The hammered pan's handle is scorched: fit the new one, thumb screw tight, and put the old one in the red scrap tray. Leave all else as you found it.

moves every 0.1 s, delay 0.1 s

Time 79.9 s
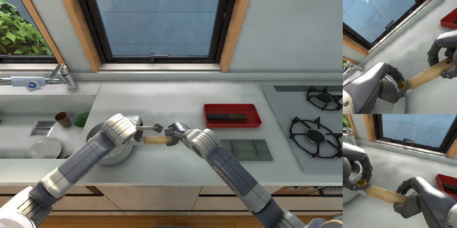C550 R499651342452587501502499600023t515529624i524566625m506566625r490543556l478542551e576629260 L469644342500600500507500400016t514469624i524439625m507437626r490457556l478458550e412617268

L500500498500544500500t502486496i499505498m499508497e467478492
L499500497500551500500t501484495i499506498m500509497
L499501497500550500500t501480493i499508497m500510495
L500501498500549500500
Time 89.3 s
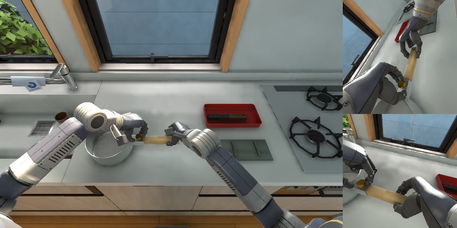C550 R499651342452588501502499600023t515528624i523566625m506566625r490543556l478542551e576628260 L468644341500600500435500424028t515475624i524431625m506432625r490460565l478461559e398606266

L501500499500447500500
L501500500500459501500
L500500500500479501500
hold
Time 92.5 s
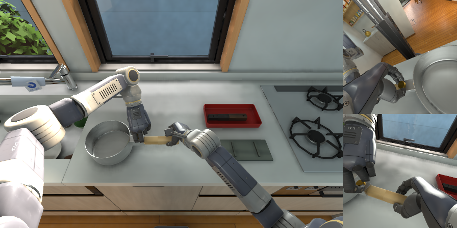C550 R499651342452587501502499600023t515528624i523566625m506566625r490543556l478542551e576629259 L468644342500600500477500597016t515468624i523437625m506438625r490457556l478459551e424582308

L500498499500519501500
Rt502521493m500488495 Le505494503
L499499498501501500500
L499499499
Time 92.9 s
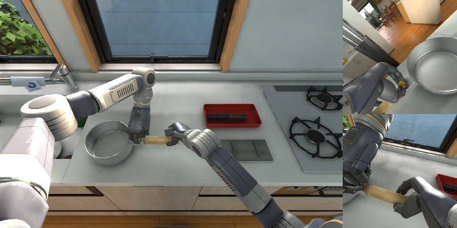C550 R499651342452587501502499600023t515528624i523566625m506566625r490543556l478542551e576629259 L468644342499600499516501599016t515468624i523437625m506438625r490457556l478459551e430578312

L499499499500500500500
hold
hold
Lt499482494
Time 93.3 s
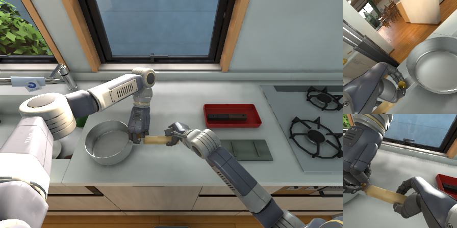C550 R499651342452587501502499600023t515528624i523566625m506566625r490543556l478542551e576629259 L468644342499600500517500599016t515468624i523437625m506438625r490457556l478459551e430577312

hold
hold
hold
L500498499500499500500t501488496i499506498m500506498
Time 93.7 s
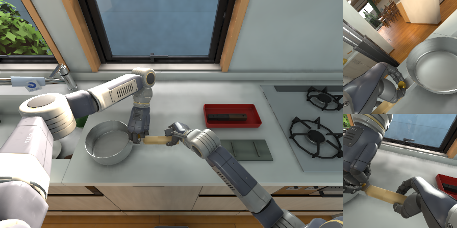C550 R499651342452587501502499600023t515528624i523566625m506566625r490543556l478542551e576629259 L468644342499600500517500599016t513468624i523437625m506438625r490457556l478459551e430577312

L500498500500495500500t500497500i500501500m500501500
L500498499500476500500t500501500i500499500m500499500
L499499499501456500500t500502500i500497500m500498500
L498499498501447500500t501503500i500496500m500497500e464514481
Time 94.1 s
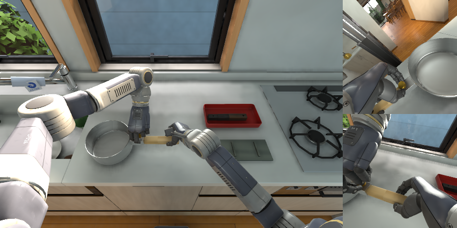C550 R499651342452587501502499600023t515528624i523566625m506566625r490543556l478542551e576629259 L468644342499600500500500600018t513470624i524436625m506437625r490457556l478459551e427579311

L498499498500446499500t501503500i500496500m500497500
L499500498500446499500i500499500m500498499e460517470
L500500498500446500500
L500499498500446500500
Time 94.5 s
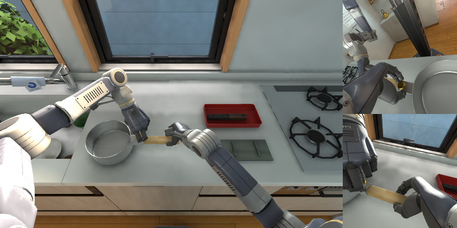C550 R499651342452588501502499600023t515528624i523566625m506566625r490543556l478542551e576629259 L468644342500600500427500568025t513473624i524432625m506433625r490457556l478459551e411586300

L500499498500446500500e468517457
L500499497500448500500
L501500497500450500500
L501500498500452500500e491520465
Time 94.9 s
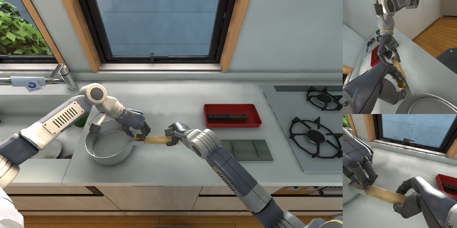C550 R499651342452587501502499600023t515528624i523566625m506566625r490543556l478542551e576629259 L467644342499600499400499493026t513473624i524433625m506432625r490457556l478459551e397594281

L501500498500454500500e500523471
L502500498500454500500m500501500
L502499499501454500500
L501499499501453500500
